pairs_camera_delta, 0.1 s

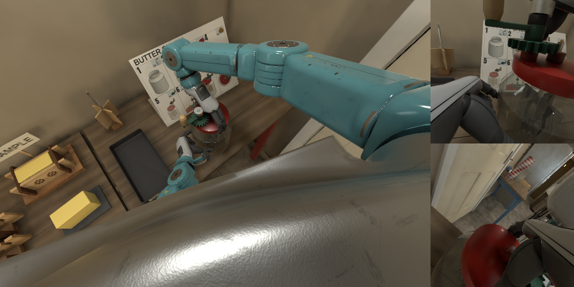R -21 -93 646, 1 43 90, 63 70 -34, 96, tips 15 -18 119, 23 118 116, 5 116 119. L -61 -10 709, 51 -23 83, 73 62 -28, 70, tips 16 11 123, 15 -103 124, 6 -44 74. Base. Camera 735, 0 -42 -91

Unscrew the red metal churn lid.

R: position x=-1 y=+0 z=+3 rotation rx=+0.5 ry=-0.4 rz=+0.1 thumb thumb_x=+0 thumb_y=+44 thumb_z=+6 index index_x=-3 index_y=-46 index_z=+8 middle middle_x=+1 middle_y=-25 middle_z=+3 | L: position x=+1 y=+0 z=+1 rotation rx=-0.1 ry=+0.1 rz=+0.1 grip=-15 thumb thumb_x=+0 thumb_y=-1 thumb_z=+0 index index_x=+1 index_y=+11 index_z=+2 middle middle_x=+0 middle_y=+0 middle_z=+0 | base forward=+0 left=+0 turn_left=+0.0
